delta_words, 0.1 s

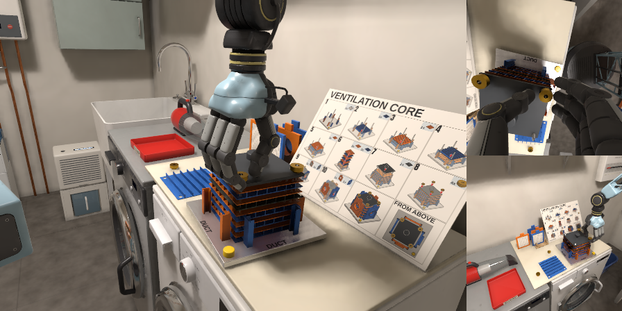R 24 225 516, 0 100 0, -82 0 -58, 34, tips 0 -30 176, 30 27 178, 0 28 178, -30 27 178. Base. Camera 402, 1 36 93, 100 -3 0

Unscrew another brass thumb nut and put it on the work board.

R left 1 down 2 open 1t500499500i500500499m500500500r500500499 B500500500
